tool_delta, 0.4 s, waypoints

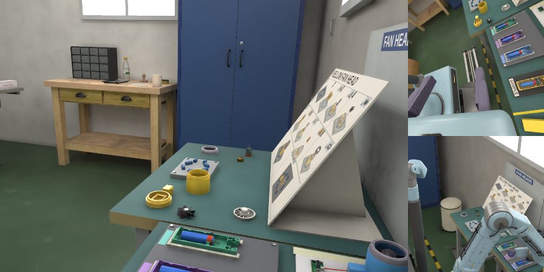R -180 40 172, 19 52 83, 92 21 -34, 72. Base. Camera 298, 1 27 96, 100 -3 0

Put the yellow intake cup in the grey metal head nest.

B500505510
